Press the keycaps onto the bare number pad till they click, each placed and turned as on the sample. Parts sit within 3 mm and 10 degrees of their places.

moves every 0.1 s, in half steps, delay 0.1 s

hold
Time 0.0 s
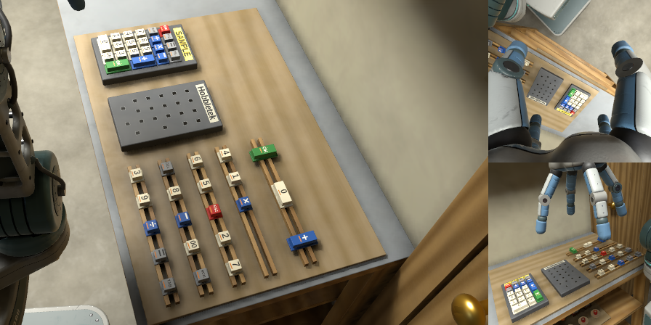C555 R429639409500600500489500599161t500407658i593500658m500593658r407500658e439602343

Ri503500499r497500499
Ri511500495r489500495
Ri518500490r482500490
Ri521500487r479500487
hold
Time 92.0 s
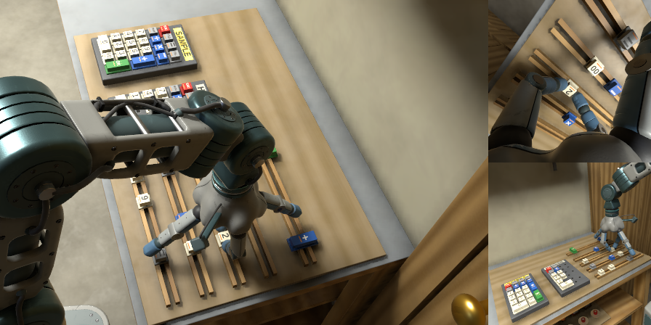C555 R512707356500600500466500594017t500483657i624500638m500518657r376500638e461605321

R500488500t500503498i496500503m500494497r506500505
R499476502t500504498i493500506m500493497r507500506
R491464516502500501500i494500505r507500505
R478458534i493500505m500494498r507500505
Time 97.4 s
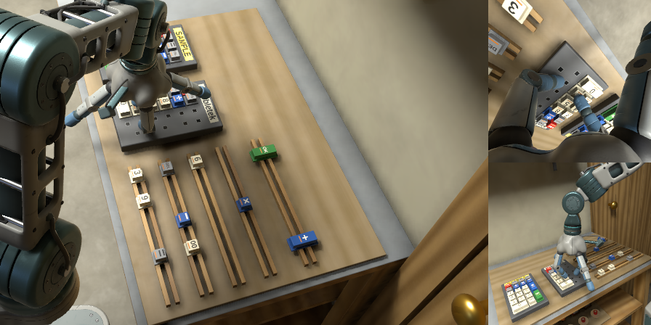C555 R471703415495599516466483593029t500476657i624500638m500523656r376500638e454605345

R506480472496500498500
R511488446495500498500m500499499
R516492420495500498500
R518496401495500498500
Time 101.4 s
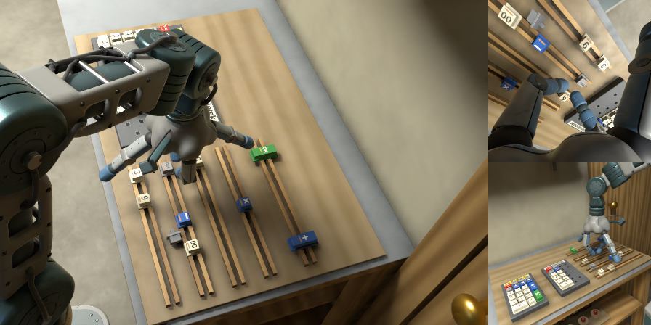C555 R491697383497599510466490594011t500485657i623500639m500514657r377500639e454603324

R499494473496500498500i501500500m500513500
R498492446495500498500i500500501
R497494429493500497500i500500501
R499498419493500497500
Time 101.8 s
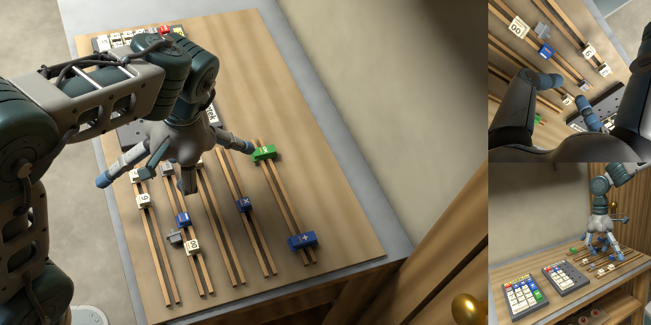C555 R491696378497600507466492594036t500472657i624500638m500527657r376500638e452603321

R499500414492500499500
R498502425492500499500
R498506440492500499500
R499516462
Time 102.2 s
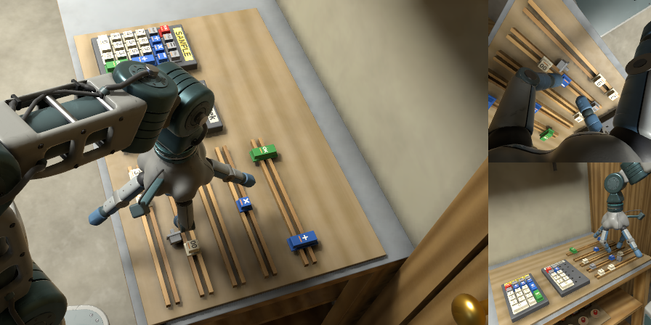C555 R491696361499600502466497594038t500472657i624500638m500528657r376500638e447602311

R501526483
R500522496
R500510500
hold
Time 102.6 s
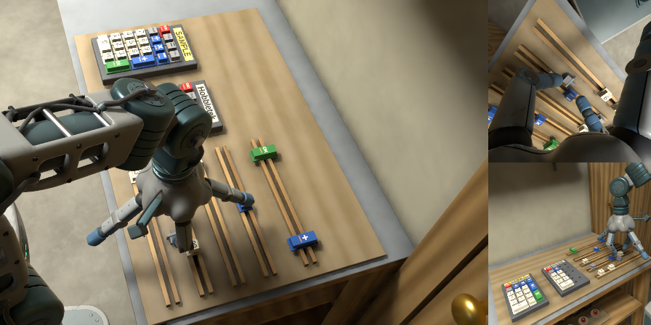C555 R491701356499600500466500594038t500472657i624500638m500528657r376500638e447602310

hold
R500490500t500501500m500499500
R500482500501494498500t500504499i498500502m500494498r502500502
R500486500500458500500t500501499i500500499m500498499r501500500
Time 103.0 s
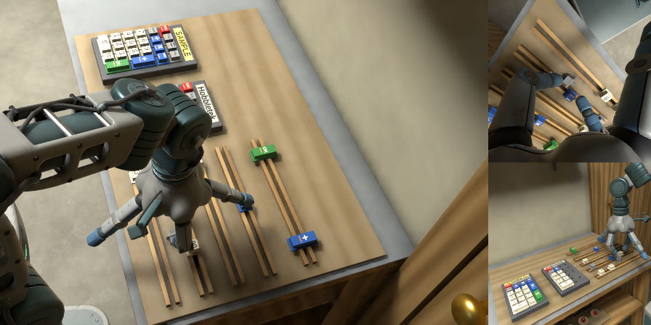C555 R491700356500600500466500594038t500472657i624500638m500528657r376500638e446602310

R500494500500420500500t500500501m500501501
R500500500500400500500r499500499
R500500500500396500500t500499501m500502501
R500500500498396499500
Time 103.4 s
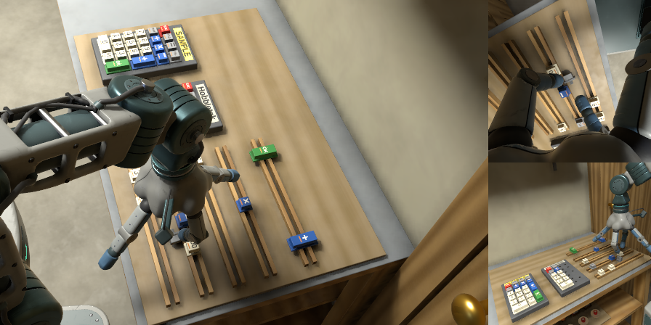C555 R491698356500600500426500568035t500473658i624500638m500527657r377500639e446602309

R499500502501396498500
R500500500500398500500
R501502498500402500500
R500512500500428500500
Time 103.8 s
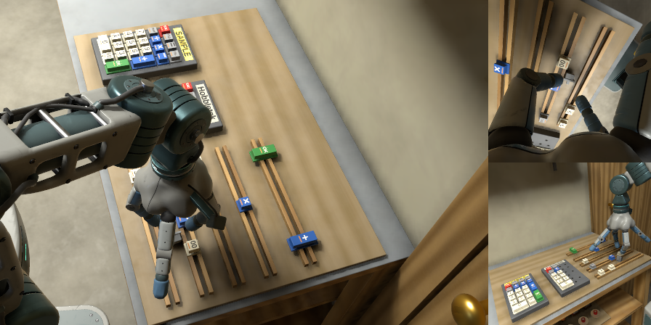C555 R491698356500600500400500498037t500472658i624500638m500528658r376500638e446602309

R499520502501458498500
R499522502501478498500
R499518502500486500500
R500510500
